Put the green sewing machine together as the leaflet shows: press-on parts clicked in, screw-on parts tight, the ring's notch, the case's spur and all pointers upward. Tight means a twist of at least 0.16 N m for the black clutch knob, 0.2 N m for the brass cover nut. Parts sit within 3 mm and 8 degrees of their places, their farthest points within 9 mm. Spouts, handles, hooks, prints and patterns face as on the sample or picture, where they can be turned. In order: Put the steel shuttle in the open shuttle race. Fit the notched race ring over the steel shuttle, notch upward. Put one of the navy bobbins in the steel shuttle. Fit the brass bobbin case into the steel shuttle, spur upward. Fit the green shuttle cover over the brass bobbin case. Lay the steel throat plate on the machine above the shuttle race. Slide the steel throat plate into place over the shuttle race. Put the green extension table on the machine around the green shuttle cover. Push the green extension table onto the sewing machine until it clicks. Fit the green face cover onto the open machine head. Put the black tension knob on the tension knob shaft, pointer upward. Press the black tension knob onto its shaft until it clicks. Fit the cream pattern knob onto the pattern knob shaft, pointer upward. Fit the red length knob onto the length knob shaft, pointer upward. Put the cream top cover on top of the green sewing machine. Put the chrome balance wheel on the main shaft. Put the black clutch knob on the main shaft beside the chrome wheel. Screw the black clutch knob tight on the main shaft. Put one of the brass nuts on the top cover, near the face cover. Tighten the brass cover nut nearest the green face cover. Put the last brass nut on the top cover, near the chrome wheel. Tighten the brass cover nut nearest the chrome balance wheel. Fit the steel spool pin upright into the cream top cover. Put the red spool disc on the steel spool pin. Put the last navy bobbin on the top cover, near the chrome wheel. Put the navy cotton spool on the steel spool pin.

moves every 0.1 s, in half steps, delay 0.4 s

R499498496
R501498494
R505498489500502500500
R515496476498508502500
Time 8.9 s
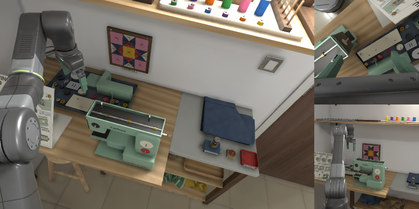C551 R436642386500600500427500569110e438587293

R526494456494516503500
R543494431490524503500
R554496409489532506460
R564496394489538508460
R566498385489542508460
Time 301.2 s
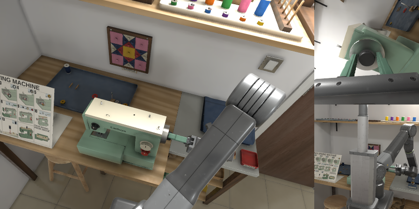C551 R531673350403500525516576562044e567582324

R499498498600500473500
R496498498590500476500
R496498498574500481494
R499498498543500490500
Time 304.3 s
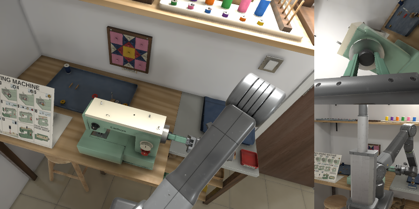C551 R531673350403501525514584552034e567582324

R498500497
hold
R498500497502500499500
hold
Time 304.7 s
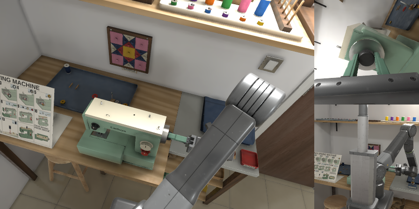C551 R531673350403500525511589544035e567582324

R498500497496500501500
R498500497476500506500
R498500497456500511500
R498500497441500515500
R499500498438500515504
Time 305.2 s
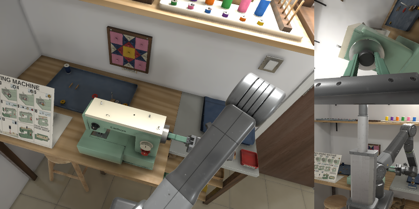C551 R531673350403500525512588546034e567582324

R497500500443500514500
R497500500457500510510
R497500500476500506509
hold
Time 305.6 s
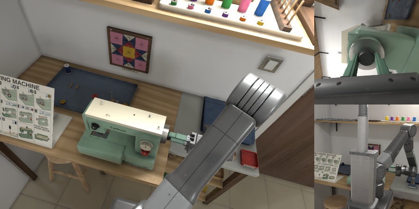C551 R531673350403500525503599511035e567582324

hold
hold
hold
hold
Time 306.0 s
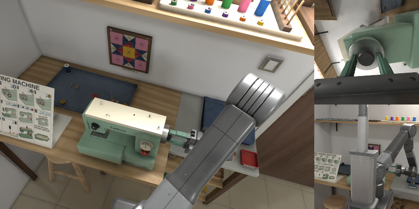C551 R531673350403500524498600491045e567582324

hold
R506498495
R515498493
R533500490502500499500
R546502487505498496500
R543508487513492490500
R530514490523486484500
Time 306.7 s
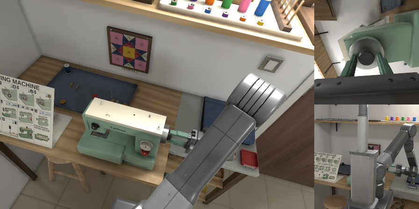C551 R533673349403500524498600491044e568582323

R521522494537476476500
R522528496548468471500
R526532498555460470500
R532532498559454472500
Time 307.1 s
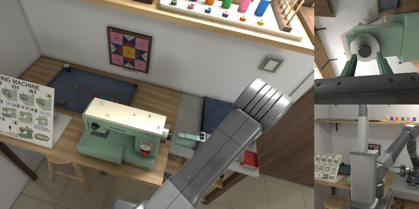C551 R541675347402504521503600498044e571583321

R536530500560452476500
R540528502560448479494
R542528503559444485500
R544528504557442489500
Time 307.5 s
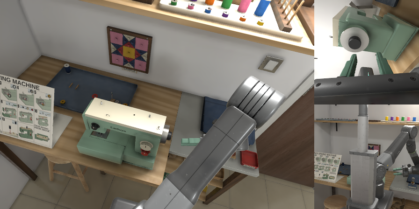C551 R547681347402520500518591537044e569585325

R545524506554440494500
R549522508552436495500
R550520509550434499500
R553520513547434502500
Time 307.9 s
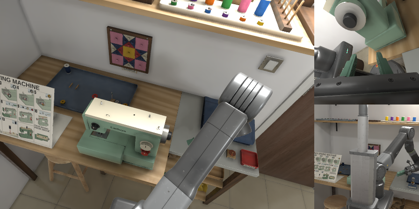C551 R557688348411538475505563578039e565587330

R555518516545432503500
R558516516545430506497
R560514519543430507500
R564514521542430508500
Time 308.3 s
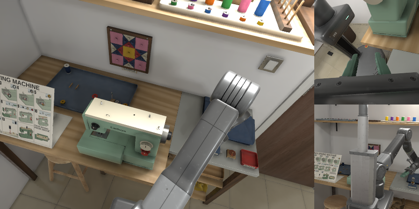C551 R570693350432555452459526588038e561592337

R565512526540428509500
R568512529539428511500
R569512530540430512500
R568512533541430514500
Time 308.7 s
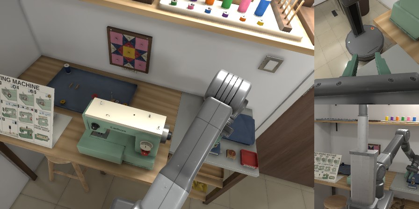C551 R583697355456570443419497559035e558594341

R569512540541428514500
R568512539540428512500
R590514539542428508497
R580522535539428511500
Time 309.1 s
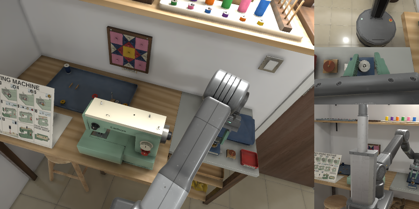C551 R596699360476581447403480513035e558594341

R565514536540428509500
R557510537540428509500
R555508536538432506500
R553506532534438502500
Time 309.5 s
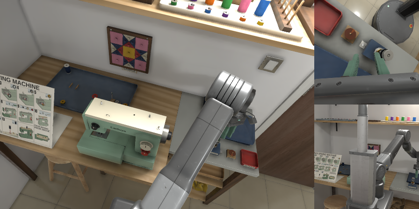C551 R614702370492594466418475449036e562594339

R544504524527448499500
R532502518519462498500
R519500511512478499500
R506498505506488498500
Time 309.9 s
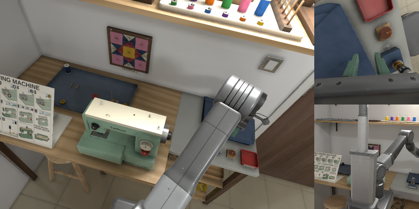C551 R626705378498600491455491411036e567595335

R501498502
hold
hold
hold
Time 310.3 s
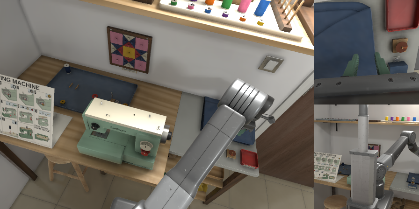C551 R631705381500600500473500404036e569596334

hold
B500504500
B500510500
R494496499 B501517500
R494496499 B501524500
B502532499
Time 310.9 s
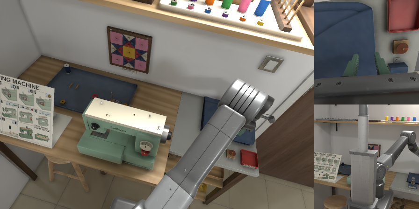C551 R631705382500600500474500403036e569596334

B502538499
B502544500
B502549500
B502554499
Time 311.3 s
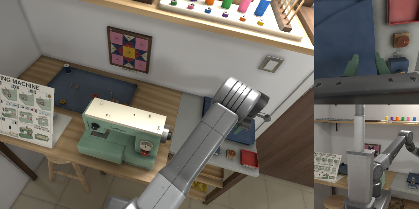C551 R623705384500600500474500403036e559596337

B502559499
B503563499
B503566499
B503568499
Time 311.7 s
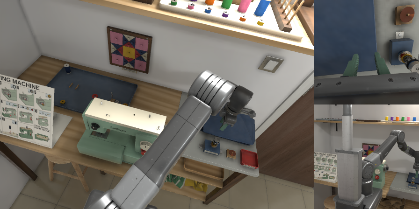C551 R604705389500600500474500403036e539596343

B503571499
B503572499
B503572499
B503572500
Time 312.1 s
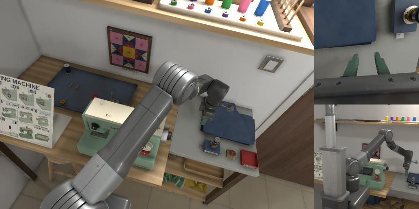C551 R582705395500600500474500403036e519596348

B503571500
B503569499
B503567499
B503564499
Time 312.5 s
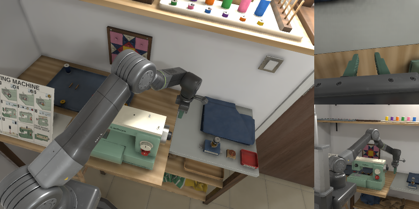C551 R548705405500600500474500404036e482596359

B503560499
B502555499
B502551500
B502545500
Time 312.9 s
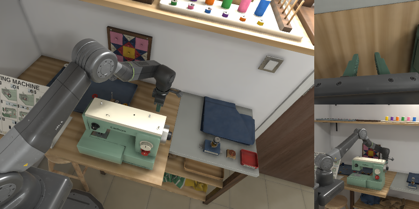C551 R520705413500600500473500404036e454596367

B502539499
B501533499
B501527500
B501520500
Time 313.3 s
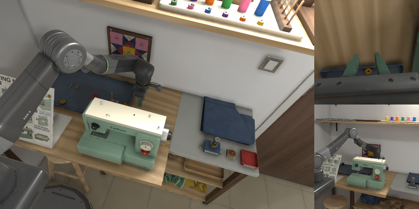C551 R497705419500600500473500404036e432596373

B501512500
hold
hold
hold
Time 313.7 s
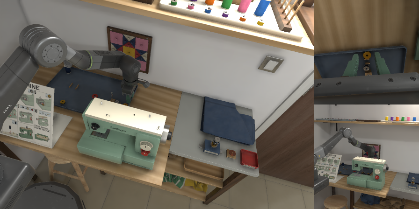C551 R484705423500600500473500404036e421596377

hold
hold
R496502498
R493510498
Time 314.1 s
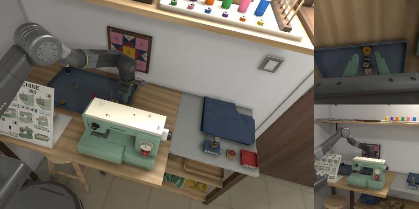C551 R483705423500600500473500404036e420596377

R490520497
R487526500500498500500
R489524499
R492514499
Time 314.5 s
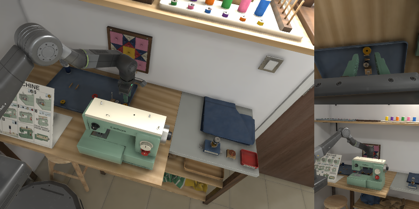C551 R483705423500600500473500404036e420596377

R496504498
hold
hold
hold
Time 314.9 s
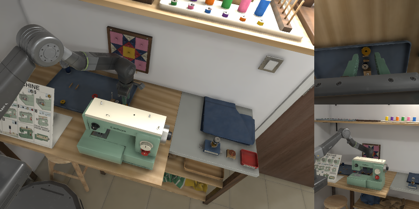C551 R481711423500600500474500403036e420598378

hold
R499498498
R500498497
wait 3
R496502501500496500500
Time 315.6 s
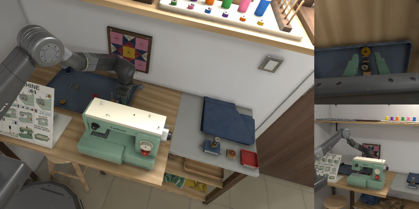C551 R481711423500600500474500403036e420598378

R494510505500494500500
R494526505500494500500
R494538502500496500500
R496538501
R497534500
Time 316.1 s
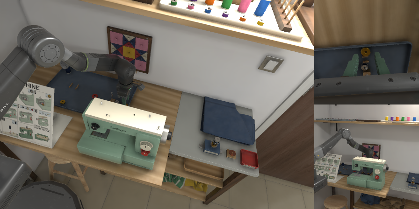C551 R481712423500600500476500403036e420598378

R499522498
R499512498
hold
hold
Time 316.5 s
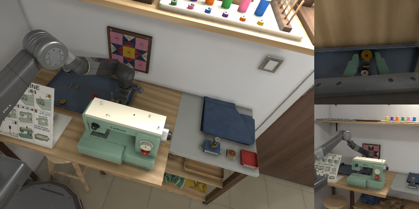C551 R480721424500600500478500402036e422604381

R499496498502498499492
hold
R499498498500500500500
hold
